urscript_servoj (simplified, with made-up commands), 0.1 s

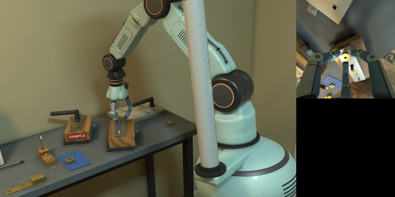R joints -6 31 101 -1 42 -167, 494 57 83, 0 0 -100, -99 11 0, 30, tips 0 -23 146, 20 12 146, -20 12 146. Torso joints 294. Base. Camera -555 888 654, 68 -65 -35, -71 -70 -6
servoj([-0.1108, 0.5378, 1.7585, -0.0134, 0.7301, -2.9086])
rq_move(200)
set_thumb([0.000, -0.023, 0.146])
set_index([0.020, 0.012, 0.146])
set_middle([-0.020, 0.012, 0.146])
set_torso([0.294])
set_base([0.000, 0.000, 0.0000])

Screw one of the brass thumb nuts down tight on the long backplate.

servoj([-0.1109, 0.5390, 1.7585, -0.0135, 0.7295, -2.9261])
rq_move(201)
set_thumb([0.000, -0.024, 0.147])
set_base([0.000, 0.000, 0.0001])
